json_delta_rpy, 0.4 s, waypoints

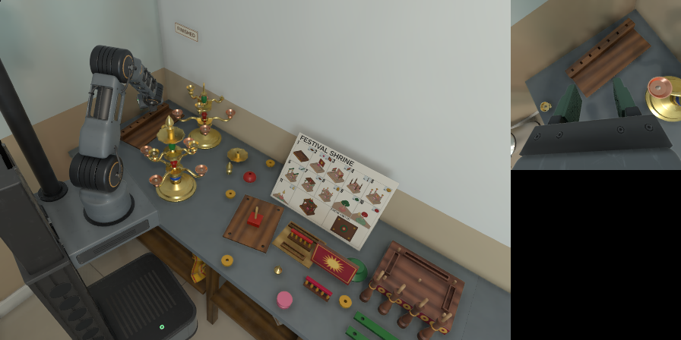R 422 424 1004, 13 69 -71, 98 -18 0, 53. Base. Camera -87 -790 1879, 51 50 -70, 76 -64 9

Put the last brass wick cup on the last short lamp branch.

{"arm": {"position": {"x": -126.4, "y": 9.8, "z": -82.6}, "rotation": {"roll": 3.9, "pitch": -0.7, "yaw": 12.3}}}
